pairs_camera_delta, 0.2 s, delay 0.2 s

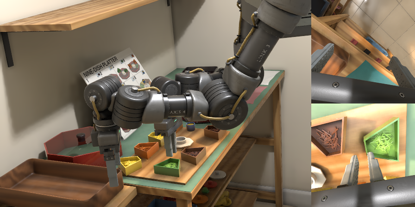R 50 152 1552, 10 94 32, -44 33 -84, 19. L -103 172 1235, 10 94 31, 2 31 -95, 110. Base. Camera 695, -10 -94 -31

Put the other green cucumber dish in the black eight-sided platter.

R: position x=-19 y=+23 z=-61 rotation rx=+0.1 ry=+1.5 rz=+0.5 | L: position x=+0 y=+0 z=+0 | base forward=+0 left=+0 turn_left=+0.0
